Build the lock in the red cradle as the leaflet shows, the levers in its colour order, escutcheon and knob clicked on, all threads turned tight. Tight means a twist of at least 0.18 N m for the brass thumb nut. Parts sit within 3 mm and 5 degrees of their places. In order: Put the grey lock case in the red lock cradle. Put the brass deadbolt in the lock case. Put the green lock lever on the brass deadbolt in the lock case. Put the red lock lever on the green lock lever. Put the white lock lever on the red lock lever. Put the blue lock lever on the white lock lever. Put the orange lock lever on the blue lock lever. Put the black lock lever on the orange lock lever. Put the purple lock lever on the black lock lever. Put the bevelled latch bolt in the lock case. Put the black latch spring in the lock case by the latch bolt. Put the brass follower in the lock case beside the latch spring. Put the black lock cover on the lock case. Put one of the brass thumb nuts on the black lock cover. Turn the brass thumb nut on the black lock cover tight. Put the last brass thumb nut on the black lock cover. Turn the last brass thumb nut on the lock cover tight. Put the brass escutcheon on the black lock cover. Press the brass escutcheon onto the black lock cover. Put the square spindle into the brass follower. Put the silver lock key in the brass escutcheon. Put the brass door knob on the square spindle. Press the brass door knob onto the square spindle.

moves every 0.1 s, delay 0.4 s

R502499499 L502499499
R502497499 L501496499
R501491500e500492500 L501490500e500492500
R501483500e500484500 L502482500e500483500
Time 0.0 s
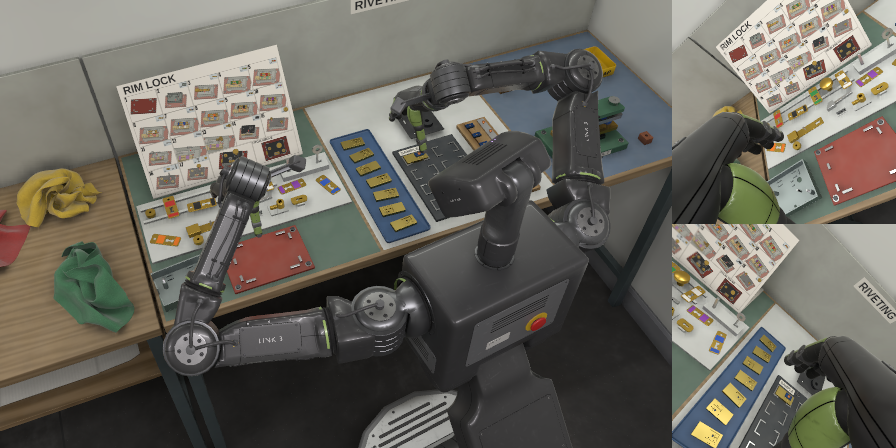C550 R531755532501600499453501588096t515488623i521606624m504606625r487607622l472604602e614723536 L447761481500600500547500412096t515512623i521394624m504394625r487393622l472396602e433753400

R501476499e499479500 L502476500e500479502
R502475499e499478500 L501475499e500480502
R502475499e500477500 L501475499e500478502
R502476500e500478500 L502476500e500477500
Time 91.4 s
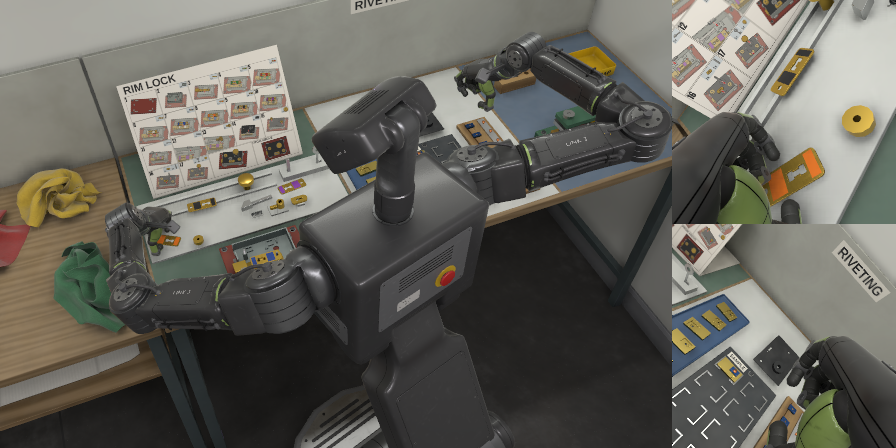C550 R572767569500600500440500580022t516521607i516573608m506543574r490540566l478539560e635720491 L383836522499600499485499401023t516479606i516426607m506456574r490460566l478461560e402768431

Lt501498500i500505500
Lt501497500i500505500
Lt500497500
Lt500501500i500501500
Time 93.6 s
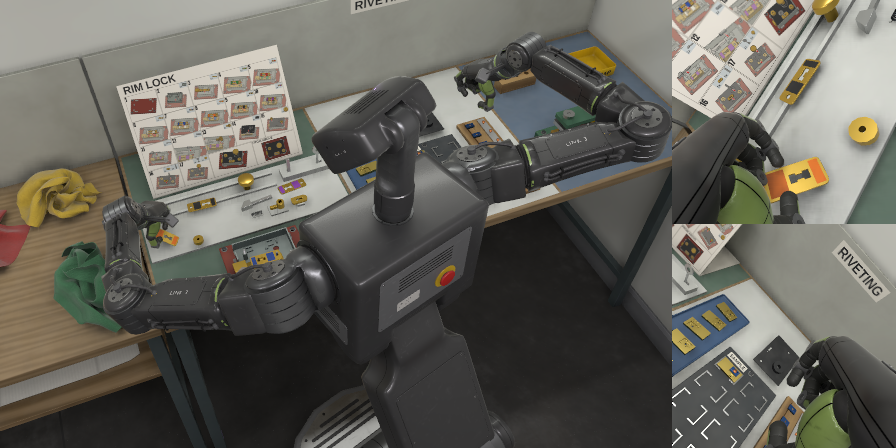C550 R572767569500600500440500580022t516521607i516573608m506543574r490540566l478539560e635720491 L383831522499600499485498401014t517474607i518434608m506456564r490459558l479459553e400766429

hold
L500499499
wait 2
L499497499500502496500
L498496500499504492500
L498496501498506488500
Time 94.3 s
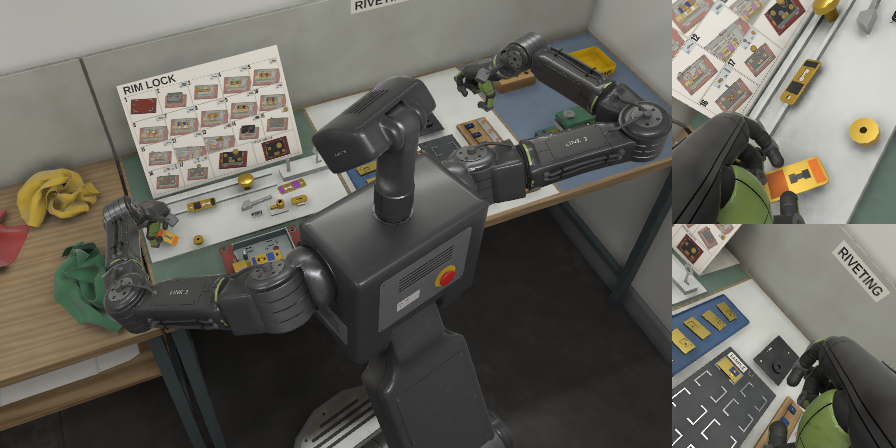C550 R572767569500600500440500580022t516521607i516573608m506543574r490540566l478539560e635720491 L383831522499600499485498401015t517474607i518434608m506455564r490459558l479459552e400766429

L498498502498507485500
L498499501498506487500
L499500501498505490500
L499501500498504493500
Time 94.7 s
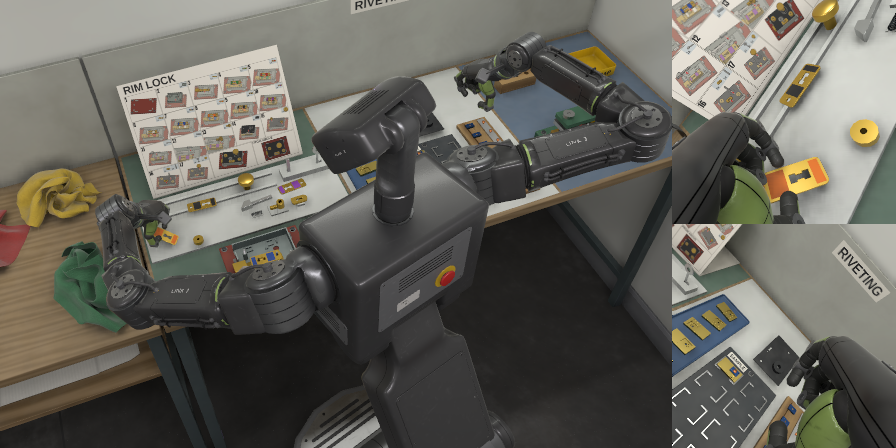C550 R572767569500600500440500580022t516521607i516573608m506543574r490540566l478539560e635720491 L383830522510599497480499402015t517474607i518434608m506455564r490459558l479459552e402766435

L501501499499502496500
L501500497499501498500e512491521
Le508493513
hold
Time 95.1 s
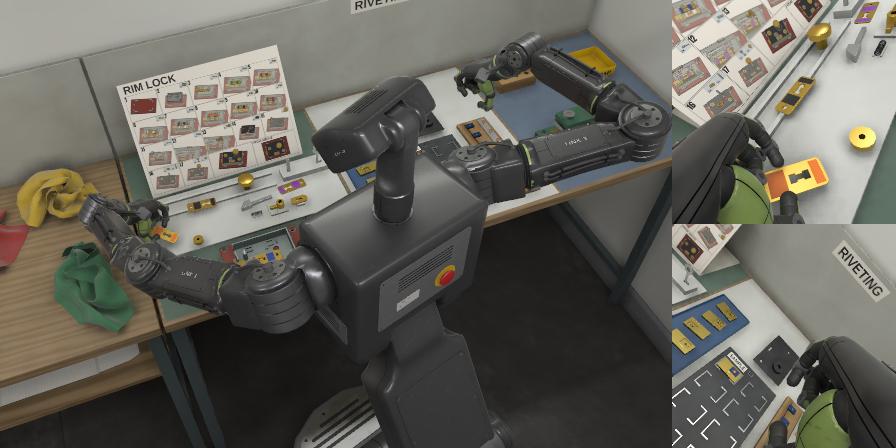C550 R572767569500600500440500580022t516521607i516573608m506543574r490540566l478539560e635720491 L383830523527596493472501404015t517474607i518434608m506455564r490459558l479459552e409763452

hold
hold
hold
hold
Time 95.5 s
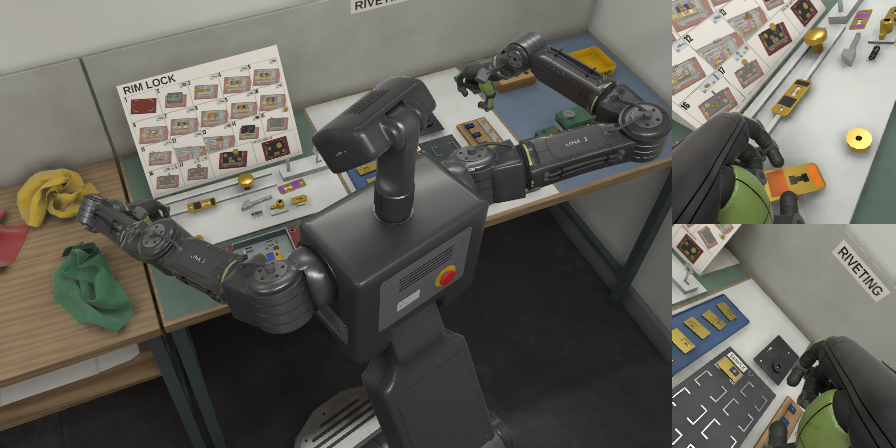C550 R572767569500600500440500580022t516521607i516573608m506543574r490540566l478539560e635720491 L384830523528596492471500404015t517474607i518434608m506455564r490459558l479459552e412760458

Le498501496
L500499497
L500499497
hold
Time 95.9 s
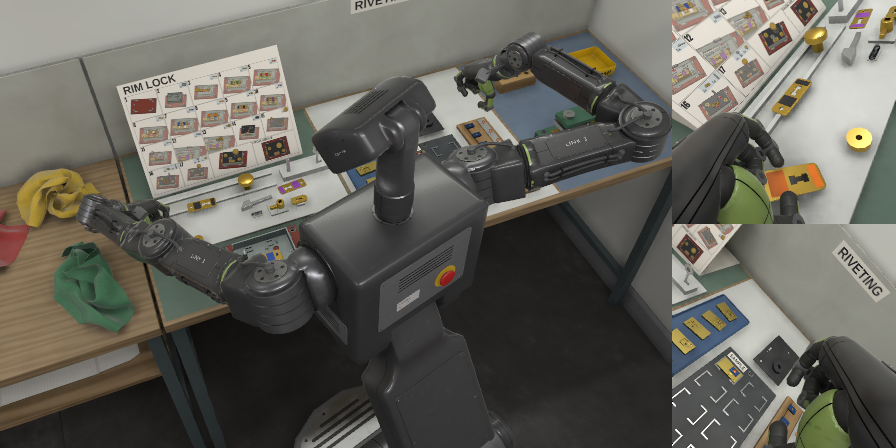C550 R572767569500600500440500580022t516521607i516573608m506543574r490540566l478539560e635720491 L384830523528596492471500404015t517474607i518434608m506455564r490459558l479459552e412760458

hold
L500502499501500504500
L501504498503500508500
L502505496504499510500
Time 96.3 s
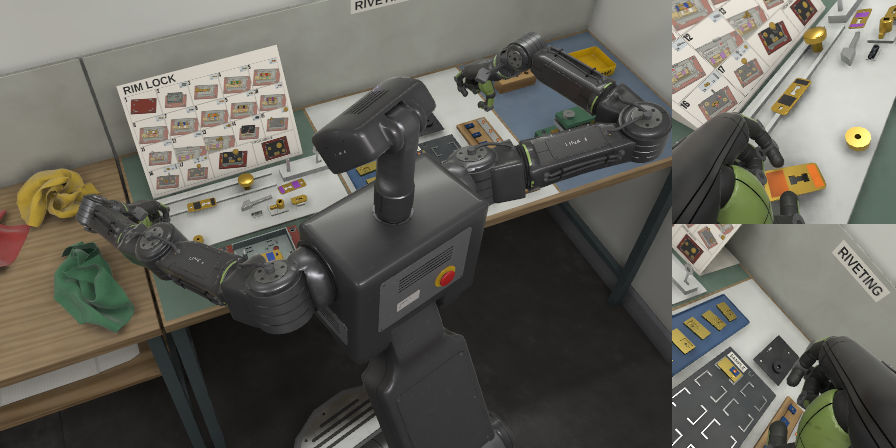C550 R572767569500600500440500580022t516521607i516573608m506543574r490540566l478539560e635720491 L384830522528596492471500404015t517474607i518434608m506455564r490459558l479459552e411761456

L502506497504499511500
L502507498504500513500
L502507499504500512500
L502506499503499509500t501497499i500504499r500499500
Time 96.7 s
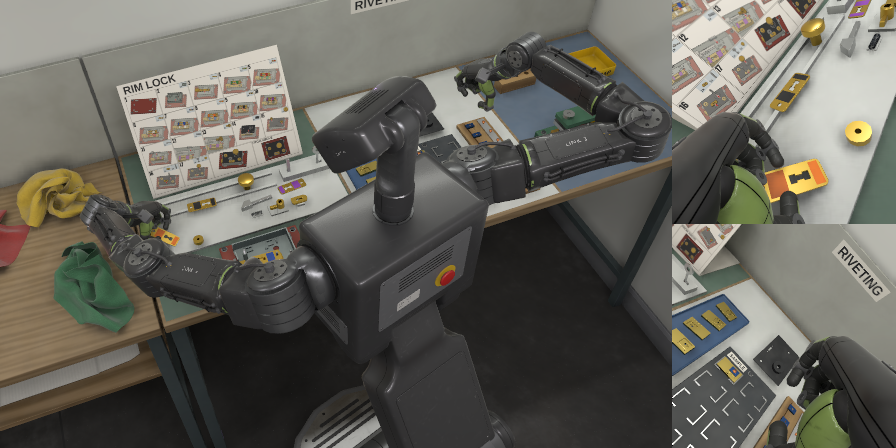C550 R572767569500600499440500580022t516521607i516573608m506543574r490540566l478539560e635720491 L383832522520598494471500404015t517474607i518434608m506455564r490459558l479459552e406763447

L501503499502500505500t500501500i499498501m500501504r500500502l501501502
Lt500506501i499492501m500500506r500502503l500501504
Lt499508501i499490501m500501506r500502503
Lt499510502i499489501m500500505r500502503l500501504
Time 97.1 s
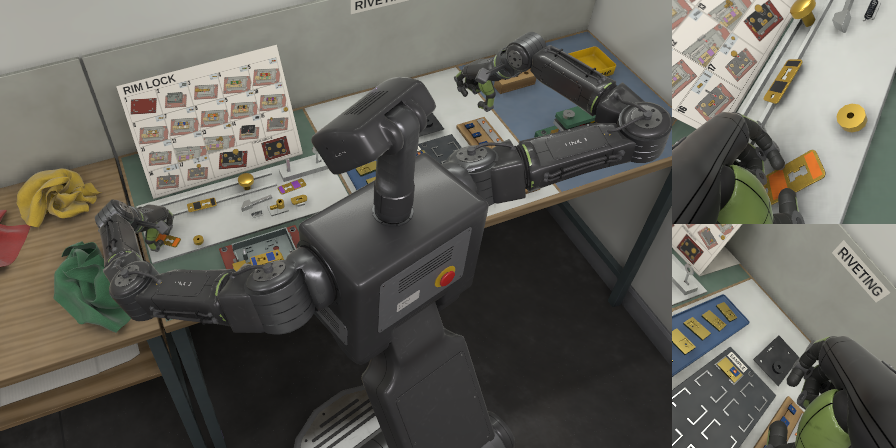C550 R572767569500600500440500580022t516521607i516573608m506543574r490540566l478539560e635720491 L384836522501600499472500404010t517471606i518437606m506455564r490458558l479459552e401765435

Lt499505500m500501504r500500502
Li499497500r500500502l501501503
Li499500500m500500502r500500502
L500500499i500501500r500500502
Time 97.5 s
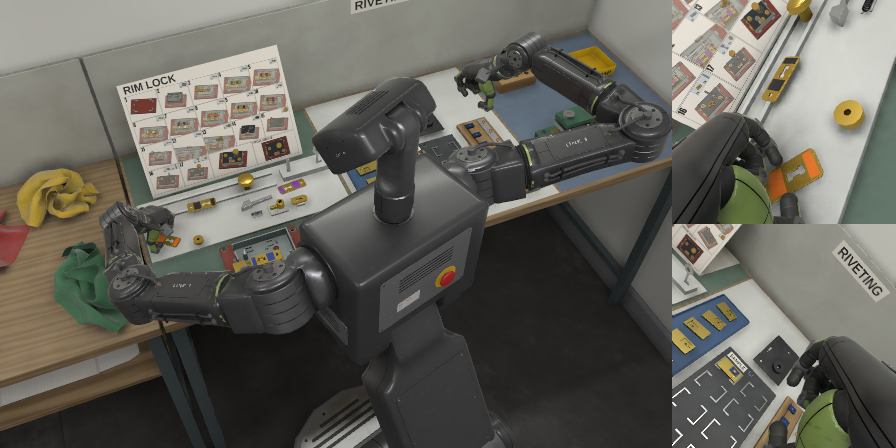C550 R572767569500600500440500580022t516521607i516573608m506543574r490540566l478539560e635720491 L384836522500600500471500404021t517478607i517428607m506456571r490460561l478460556e401765434

L500501499t500499500r500500502
hold
Li500501500r500499501
L500502499t500497499i500504499m500500498r500499499l500499498
Lm500500497r500500497l500500497
L500501498t500496500m500500497r500500497
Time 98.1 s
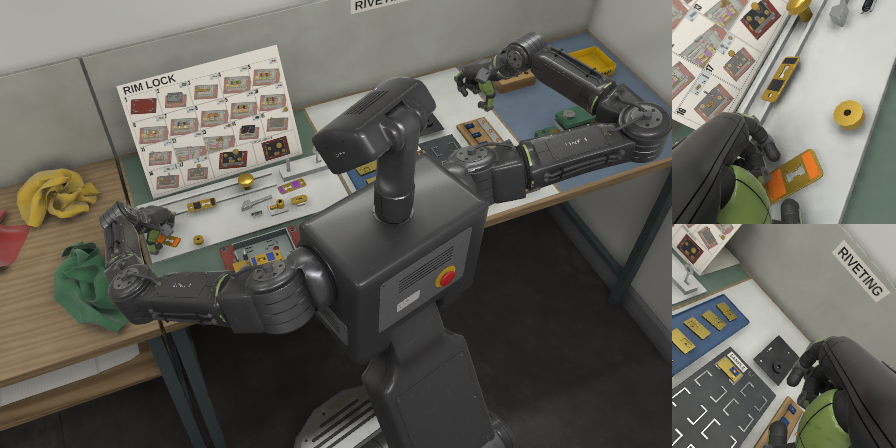C550 R572767569500600500440500580022t516521607i516573608m506543574r490540566l478539560e635720491 L384836522500600500471500404024t516480606i517426607m506456574r490460565l479461559e401765434

Li500502500m500500497r500500497l501500497
Li500500501m500500497r500500497
L501500500501501500500t500502501i499497501m500500504r500499504l500500503
L501499500501503500500t501498501i500502501r500500505
L501499500t501496501i500504501
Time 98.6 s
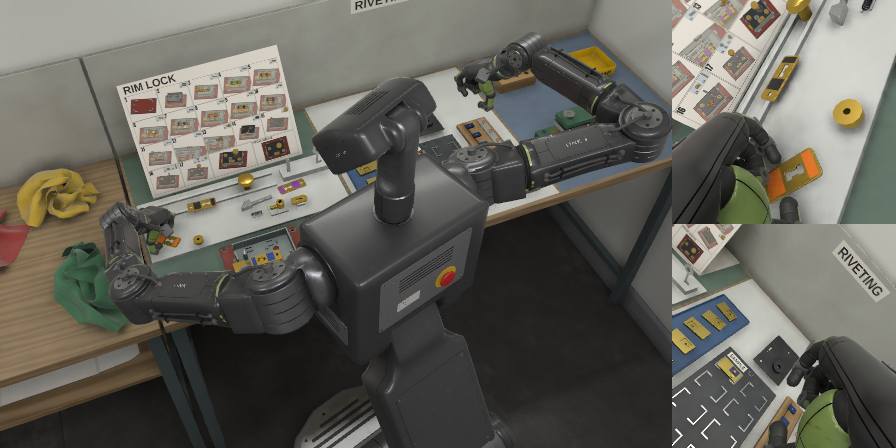C550 R572767569500600500440500580022t516521607i516573608m506543574r490540566l478539560e635720491 L384836522500600500471500404020t516478606i517430606m506456571r490460562l479461556e401765434

Lt501495500
Lt501495500i501505500
Li501505500
Li500505500
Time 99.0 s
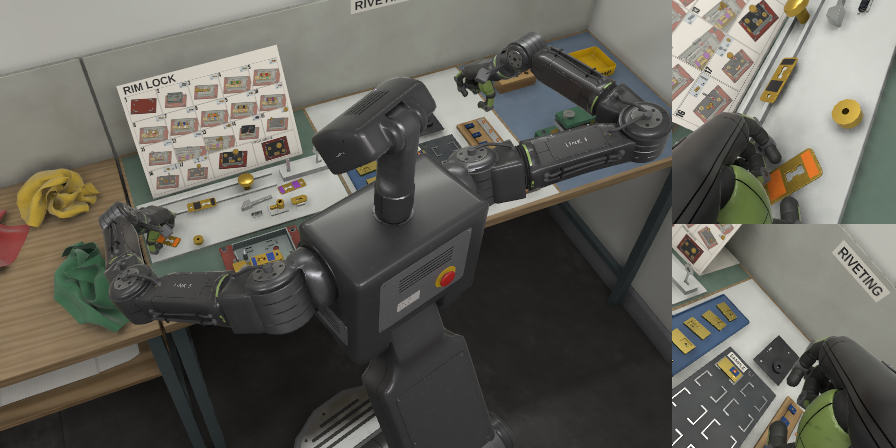C550 R572767569500600500440500580022t516521607i516573608m506543574r490540566l478539560e635720491 L384836522500600500469500405020t516478607i517430607m506456574r490460565l479461559e401765434

Lt500500499i500502499m500500499
Lt500498498i501504498m500500497r500500497l500499498
Li501503498l501500497
Lt500495498i501505498m500500497r500500497
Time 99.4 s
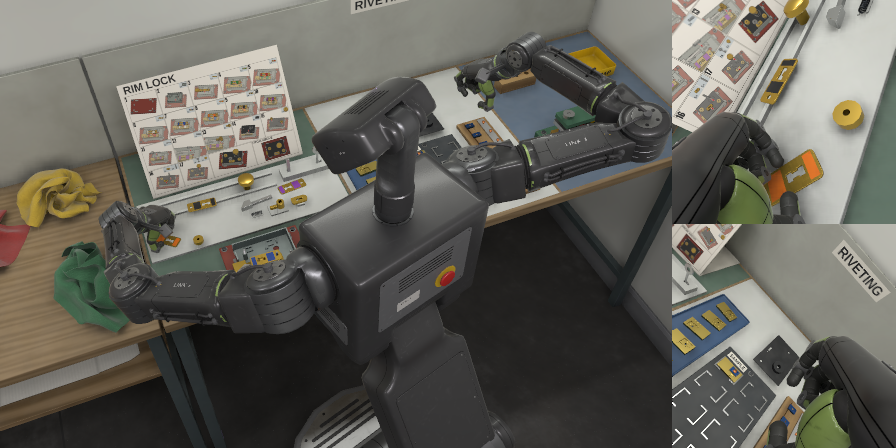C550 R572767569500600500440500580022t516521607i516573608m506543574r490540566l478539560e635720491 L384836523500600501469500405014t517475607i517434608m506456574r490460566l479461559e401765435

Lm500500497r500500497l501499498
Lt500496499m500500497r500500497l500500498
Lm500500497r500500497l500500498
L500497499i501506498m500500497r500500497l500500498
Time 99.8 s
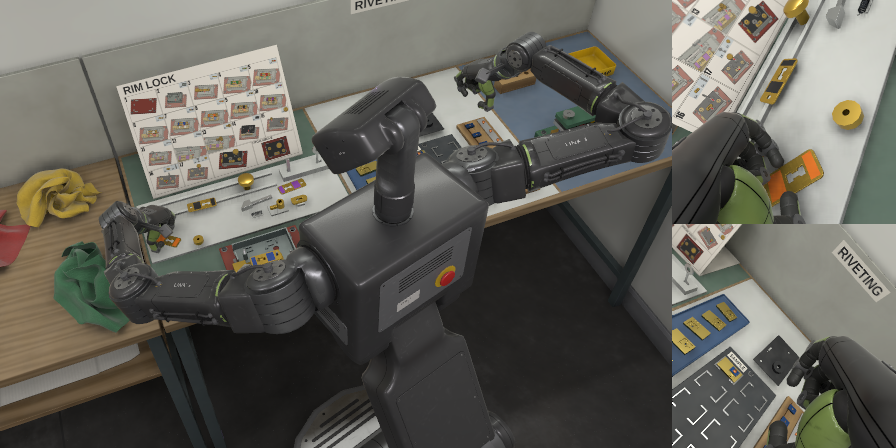C550 R572767569500600500440500580022t516521607i516573608m506543574r490540566l478539560e635720491 L384836523500600501469500405014t518474607i518434608m506456571r490460563l479461557e401765434

L500493499
L499490499m500500497r500499498l500499498
L499490499
L500489499
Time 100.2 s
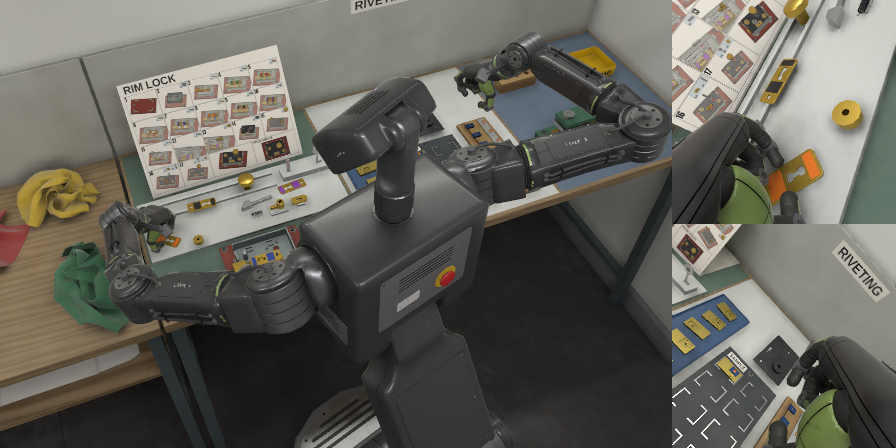C550 R572767569500600500440500580022t516521607i516573608m506543574r490540566l478539560e635720491 L384836522500600500469500405014t518474607i518434608m506456568r491460560l479461555e401765434

L500488499m500499499r499498499l500499499
L500491499
hold
hold
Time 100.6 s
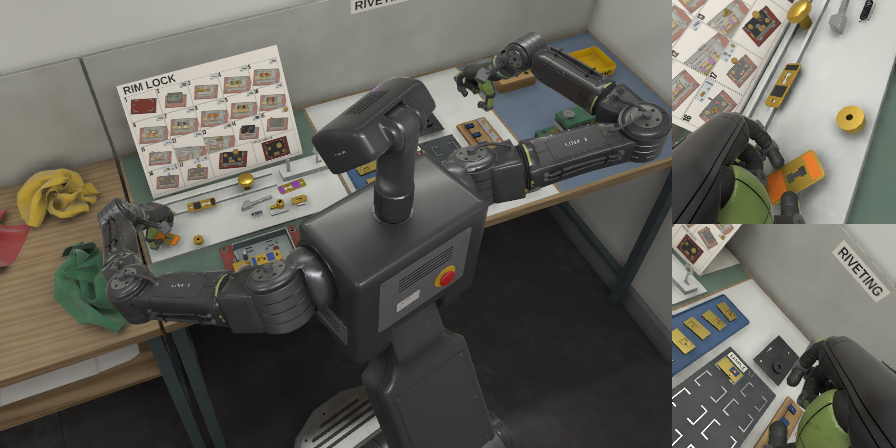C550 R572767569500600500440500580022t516521607i516573608m506543574r490540566l478539560e635720491 L384832522500600500469500405014t518474607i518434608m506456565r491459558l479460553e400764433

hold
hold
hold
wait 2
L503490498500506500500t500495498i501507498
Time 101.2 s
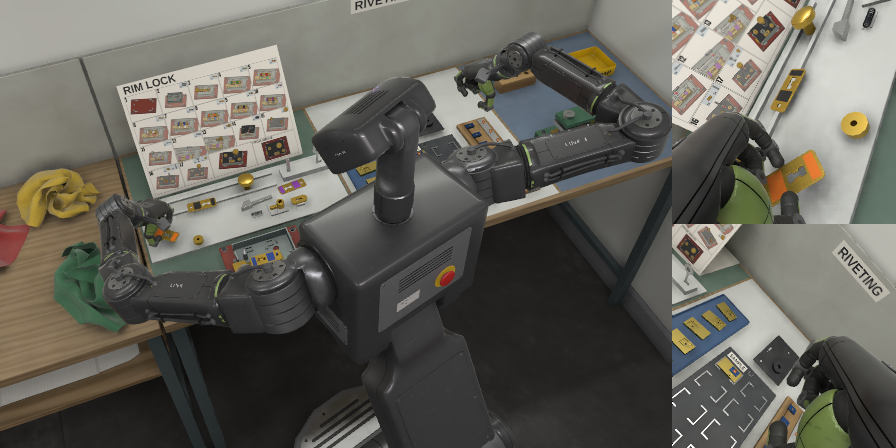C550 R572767569500600500440500580022t516521607i516573608m506543574r490540566l478539560e635720491 L384830522500600500469500405015t518474607i518434608m506455564r490458557l478459552e400763433

L508482496500514499500t500494497i501508497r500499499
L519481493500523499500m500500499e498491506
L529486490500530500500l500500499
L533490489500533500500
L533494490499534499500r500500499
L531497490499534499500
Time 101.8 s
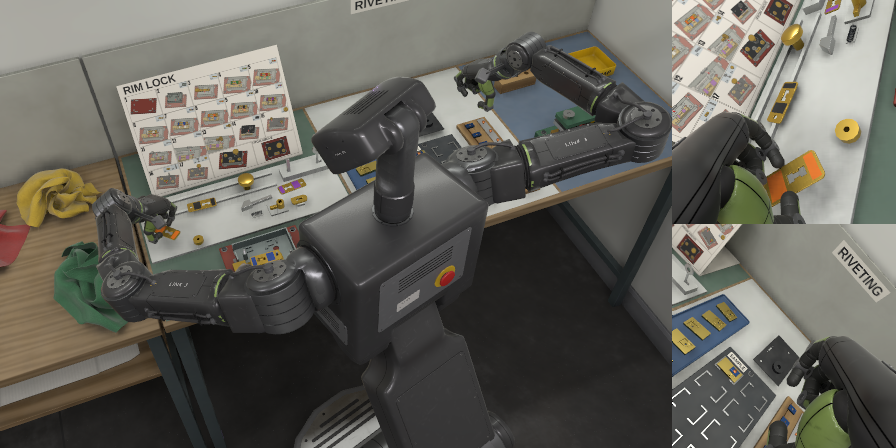C550 R572767569500600500440500580022t516521607i516573608m506543574r490540566l478539560e635720491 L386826522501600500456501410015t518474607i518434609m506455564r490457557l478459552e399762433

L531498490499534499500
L530499490499534499500
L530499490499534500500e510497522
L530499490498534500500e511495522
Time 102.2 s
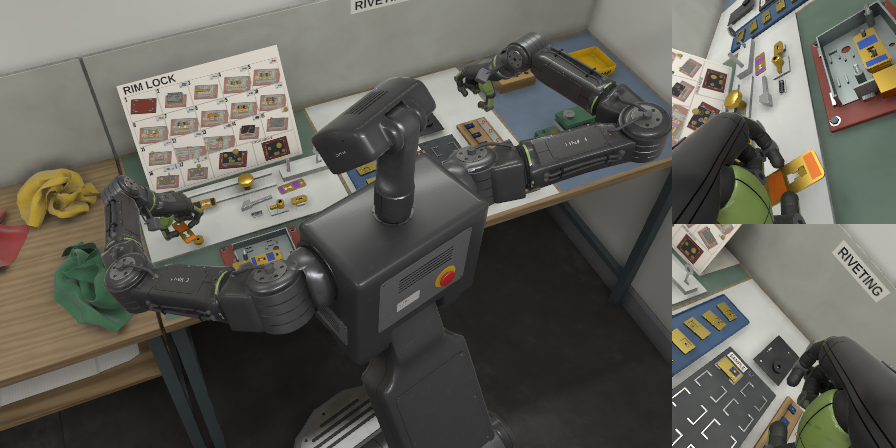C550 R572767569500600500440500580022t516521607i516573608m506543574r490540566l478539560e635720491 L401822518501600499418500443015t518474607i518434609m506455563r490457556l478459551e400760437

L529499490498533500500
L529500489499533500500
L529499489499534500500
L530499490499534500500
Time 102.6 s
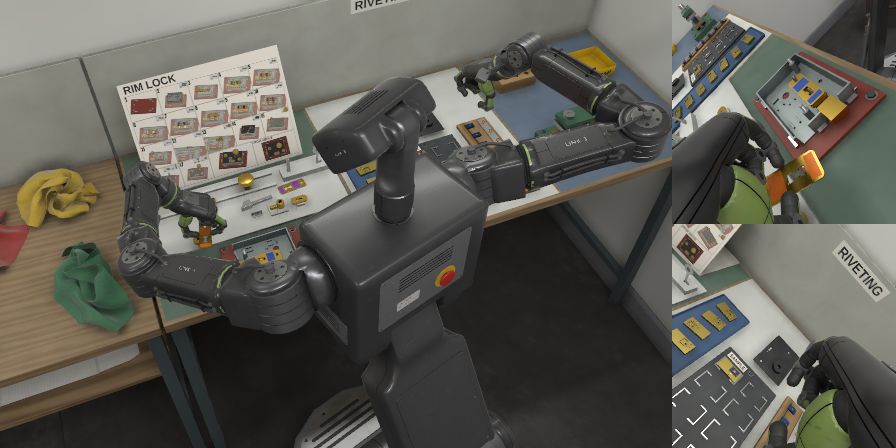C550 R572767569500600500440500580022t516521607i516573608m506543574r490540566l478539560e635720491 L416822514501600497400501498015t518474607i518434609m506455563r490457556l478459551e405759448

L532500490499533500500e514498519
L533500489499533501500
L533501488499533501500
L533503489499531500500e515497517
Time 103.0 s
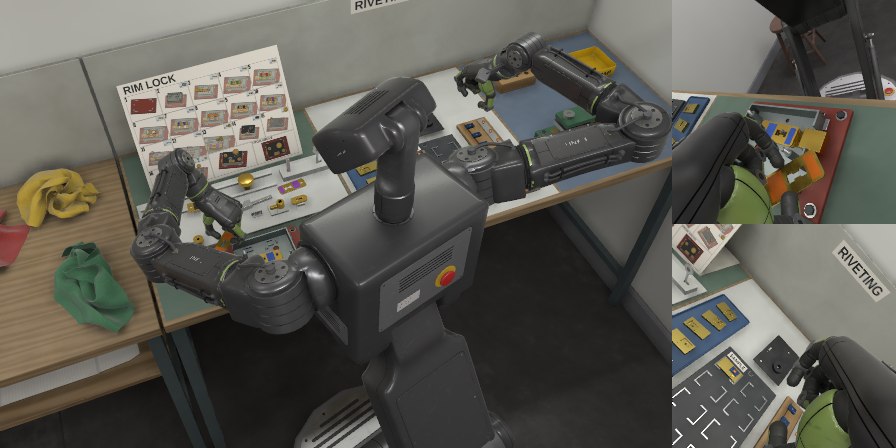C550 R572767569500600500440500580022t516521607i516573608m506543574r490540566l478539560e635720491 L427822511499600495409501542015t518474607i518434609m506455563r490457556l478459551e409760454

L530505489499527500500e513493516
L519506493499517501500e511496512
L508507496500508500500
L501505498
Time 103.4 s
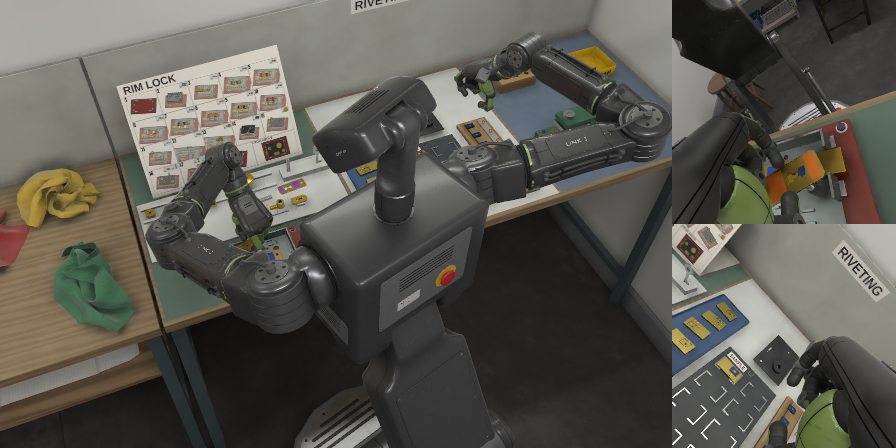C550 R572767569500600500440500580022t516521607i516573608m506543574r490540566l478539560e635720491 L444823506495600495446501584015t518474607i518434609m506455563r490457556l478459551e416759463

hold
hold
hold
L501501499499500500500
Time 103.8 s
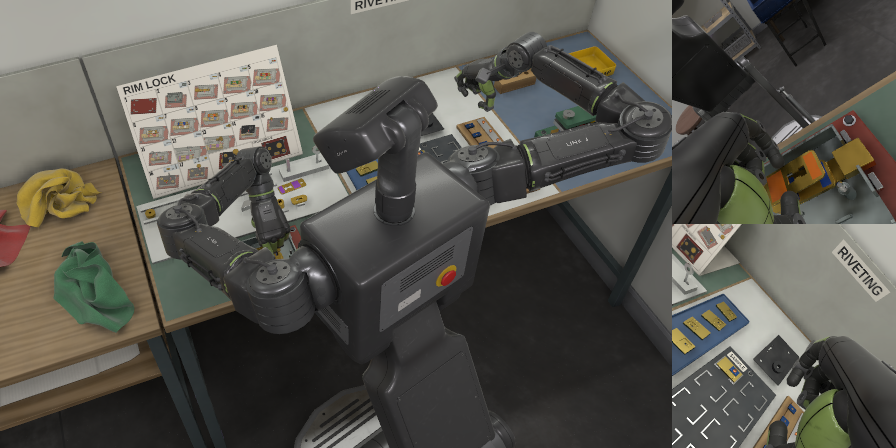C550 R572767569500600500440500580022t516521607i516573608m506543574r490540566l478539560e635720491 L449826505494600496462502592015t518474607i518434609m506455563r490457556l478459551e419758466

L501503498499500501500
L501504498499501501500
L501504498499501500500
L501502498499500500500
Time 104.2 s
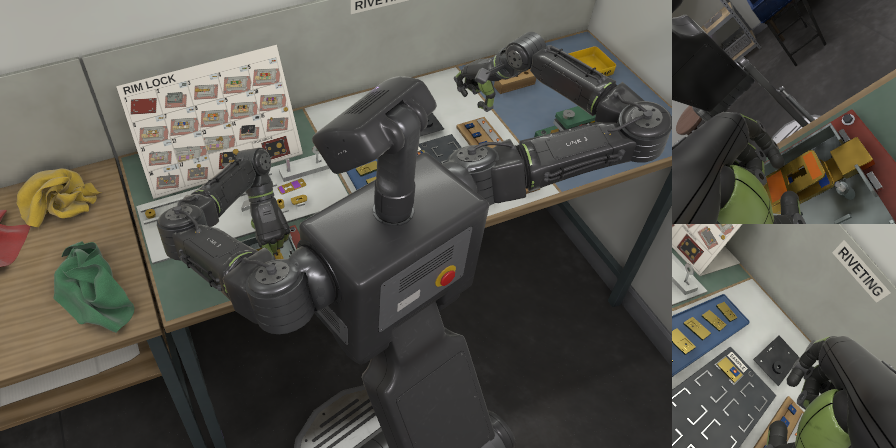C550 R572767569500600500440500580022t516521607i516573608m506543574r490540566l478539560e635720491 L449827505495600495461502592015t518474607i518434609m506455563r490457556l478459551e419759466

L500501499
hold
L500501499
L500502499501500499500
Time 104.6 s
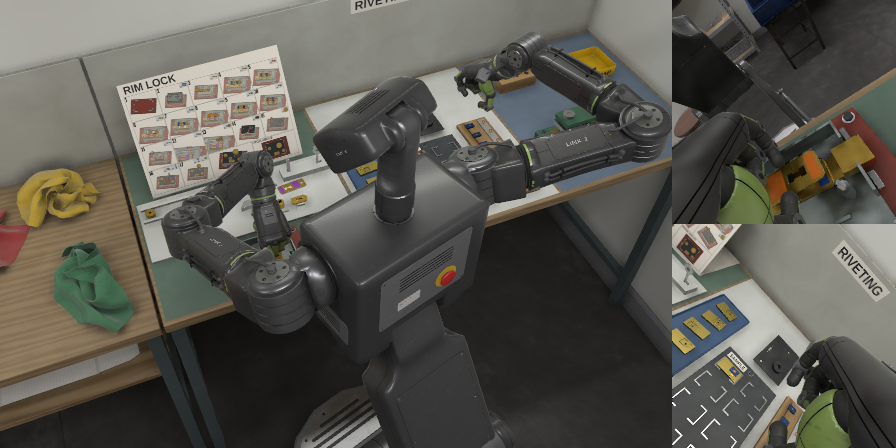C550 R572767569500600500440500580022t516521607i516573608m506543574r490540566l478539560e635720491 L450829504494600494462504592015t518474607i518434609m506455563r490457556l478459551e420760467

L500502499
L500500498501500499500
hold
L500499499
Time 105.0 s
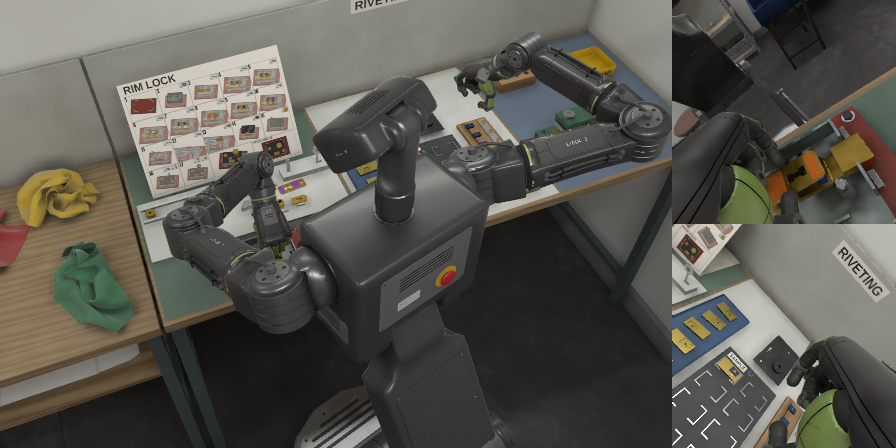C550 R572767569500600500440500580022t516521607i516573608m506543574r490540566l478539560e635720491 L450830504494600494462504592015t518474607i518434609m506455563r490457556l478459551e421761467

hold
Lt499495498i501506498
Lt499498499i500502499
Lt500501500i500499500
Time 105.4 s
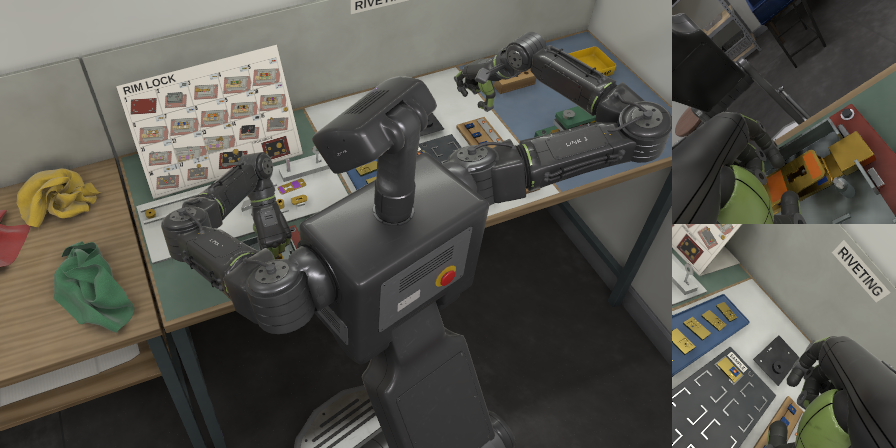C550 R572767569500600500440500580022t516521607i516573608m506543574r490540566l478539560e635720491 L450830504495600495462503592015t518474607i518434609m506455563r490457556l478459551e420761466

Lt500504500i500497500
Lt500506500i500494500
Lt499505500i499493500m500501505r500502504l500500503
L499498498t499502499i499495499m500502507r500501504l500501503
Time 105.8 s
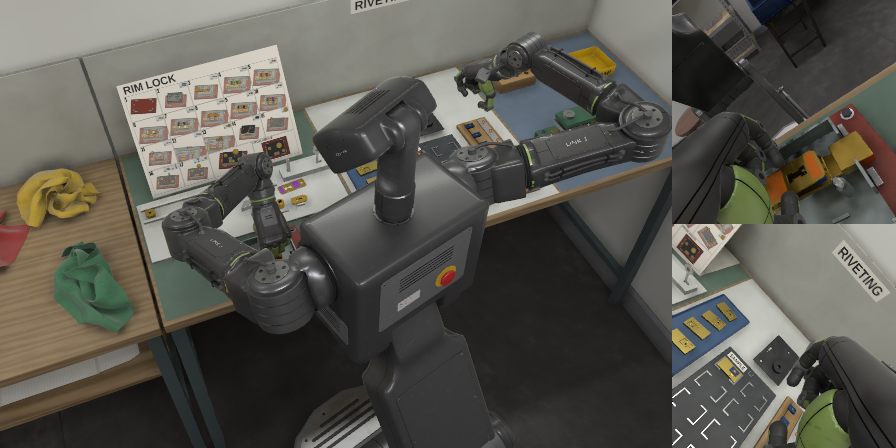C550 R572767569500600500440500580022t516521607i516573608m506543574r490540566l478539560e635720491 L450830504495600495462503592015t518474607i517434609m506455563r490457556l478459551e420761466

L499495498i499498499m500502508r500502507l501502506
L500492499m500500506l501501504
L500488499m500499504r500500504l500500503
L499484499r500500502l500500502
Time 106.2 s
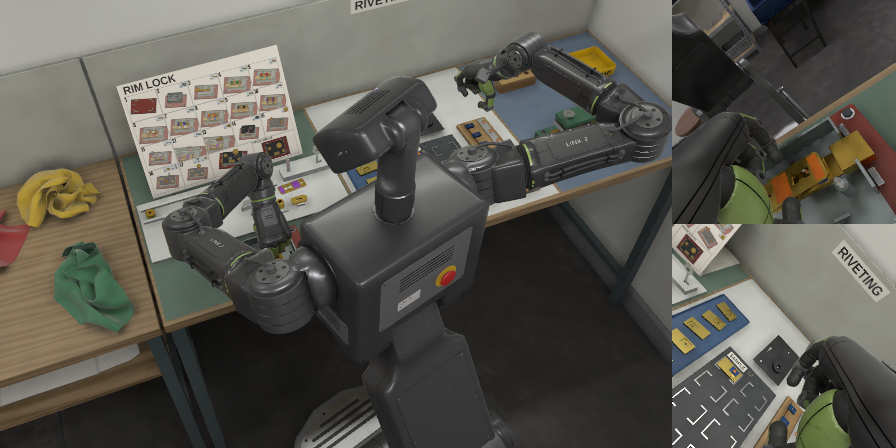C550 R572767569500600500440500580022t516521607i516573608m506543574r490540566l478539560e635720491 L450830504495600495462503592023t517480607i517428609m506456566r490458558l478459552e420761466

L499483499r500500502
L500485498m500500501e497488503
L500491498r500500502l501500501e498489503
L500496499
